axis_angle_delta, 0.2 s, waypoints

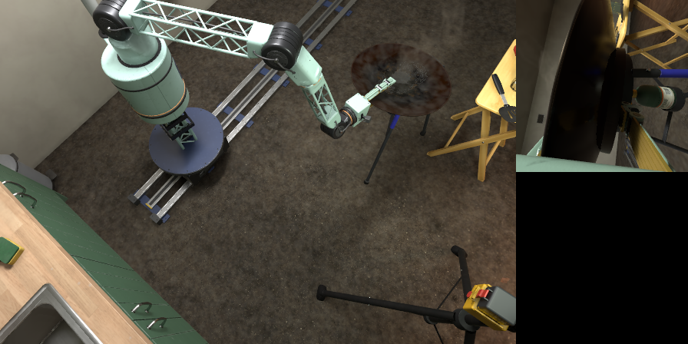R 844 -741 741, 100 -1 -3, -3 0 -100, 58. Base. Camera -124 -1192 1981, 18 37 -91, 78 -61 -10

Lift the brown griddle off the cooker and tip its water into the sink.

position: 0.3 -0.1 0.2; rotation: -0.17 0.67 0.73 2.1; gripper: 0.0
